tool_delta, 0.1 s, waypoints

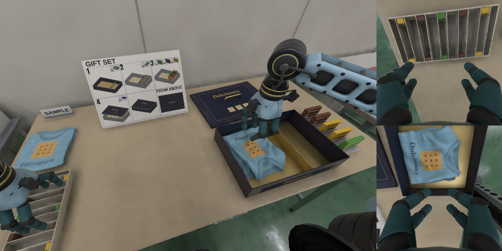R 205 365 328, -1 100 -1, 29 0 -96, 29, tips 18 -23 132, 19 23 131, -19 22 131, -19 -23 131. L -383 444 140, 1 100 0, -17 0 99, 93, tips 19 54 131, 19 -55 131, -19 -54 131, -19 54 131. Base. Head -17 46. Camera 555, 0 72 69, 100 0 0

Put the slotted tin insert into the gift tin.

R500501499500499500501t501500499i500500500m500500500r500500500 L534489517500500491494t500497500i500504500m500504500r500496500 B500501500
